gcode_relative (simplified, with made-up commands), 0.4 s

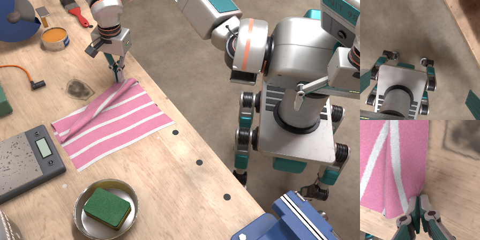R 286 -665 18, 0 0 -100, -11 -99 0, 2. L 433 -64 163, -8 0 -100, 0 -100 0, 144. Camera 1000 -321 765, -61 -12 -78, -20 98 1

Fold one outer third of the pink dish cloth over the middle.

T1 G91 G1 X0.7 Y2.3 Z21.0 A0.0 B0.0 C0.0 S0.0
